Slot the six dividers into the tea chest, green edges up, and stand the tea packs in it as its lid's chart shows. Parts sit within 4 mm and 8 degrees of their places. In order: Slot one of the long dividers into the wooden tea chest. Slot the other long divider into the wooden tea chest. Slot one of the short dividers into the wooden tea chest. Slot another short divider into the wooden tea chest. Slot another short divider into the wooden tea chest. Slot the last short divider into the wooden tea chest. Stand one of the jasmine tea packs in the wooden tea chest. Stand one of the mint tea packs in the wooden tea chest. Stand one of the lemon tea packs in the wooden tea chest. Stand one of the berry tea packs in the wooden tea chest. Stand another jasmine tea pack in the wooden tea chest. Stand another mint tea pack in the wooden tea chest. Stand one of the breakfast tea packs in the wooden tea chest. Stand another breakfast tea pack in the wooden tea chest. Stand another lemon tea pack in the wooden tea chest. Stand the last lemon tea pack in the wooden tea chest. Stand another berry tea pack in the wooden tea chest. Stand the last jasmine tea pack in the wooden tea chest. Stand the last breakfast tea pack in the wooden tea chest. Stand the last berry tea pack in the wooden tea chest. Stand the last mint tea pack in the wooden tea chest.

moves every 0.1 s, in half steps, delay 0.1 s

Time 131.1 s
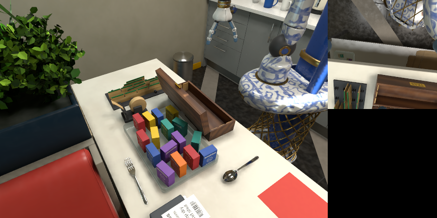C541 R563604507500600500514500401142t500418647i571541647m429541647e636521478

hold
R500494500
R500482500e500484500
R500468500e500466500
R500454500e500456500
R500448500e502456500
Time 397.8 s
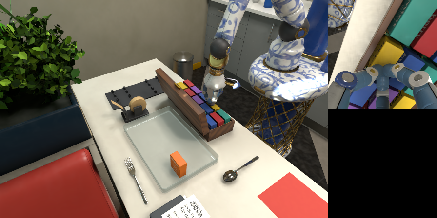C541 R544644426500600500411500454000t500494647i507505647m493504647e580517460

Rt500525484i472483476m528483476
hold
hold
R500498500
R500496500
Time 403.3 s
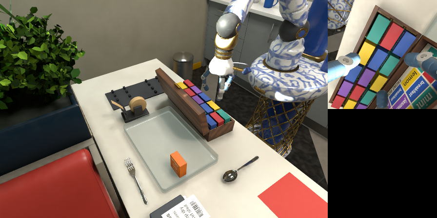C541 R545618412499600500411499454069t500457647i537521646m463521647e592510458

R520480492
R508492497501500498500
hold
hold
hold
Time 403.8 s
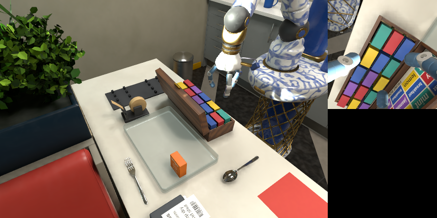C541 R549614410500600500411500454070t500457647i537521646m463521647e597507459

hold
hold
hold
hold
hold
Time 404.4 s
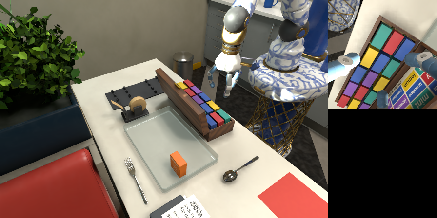C541 R548614410500600500411500454070t500457647i537521646m463521647e596507459

done
